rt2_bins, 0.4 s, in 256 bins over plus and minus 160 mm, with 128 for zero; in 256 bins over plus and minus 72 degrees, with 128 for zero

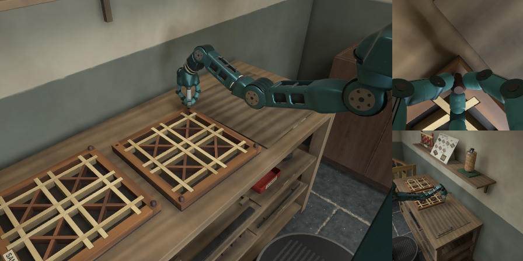R 720 42 59, 0 0 -100, -95 -32 0, 12, tips 0 -14 151, 13 8 152, -12 7 151. Base. Camera -98 803 745, 57 -56 -60, -70 -71 0

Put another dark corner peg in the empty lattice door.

0 128 128 126 128 128 128 254 128 128 128 128 128 128 128 128 128 128 128 128
